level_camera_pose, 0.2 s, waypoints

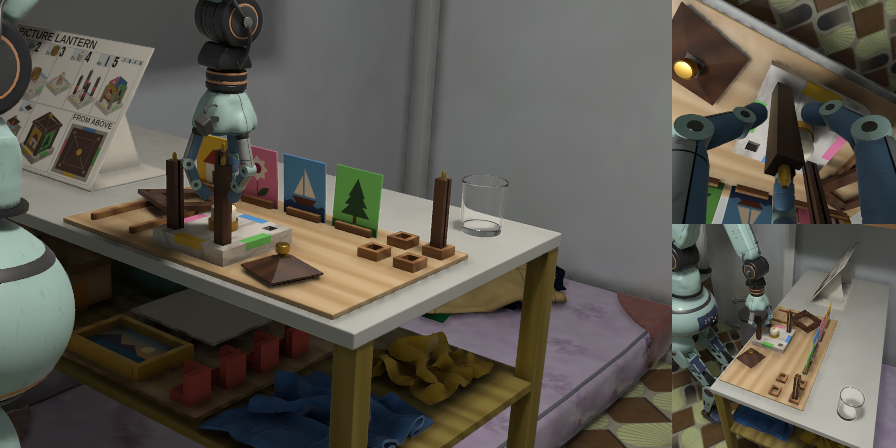R -152 397 1386, -3 100 1, -74 -2 68, 33, tips 0 -24 147, 21 13 147, -21 12 147. Base. Camera 1298, 1 30 95, 100 -4 0
R462599597497600501426498568033t500500500i500500500m500500500 B500500500

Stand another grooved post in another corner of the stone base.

R462590597497600501426498567024t500506500i495497500m504498500
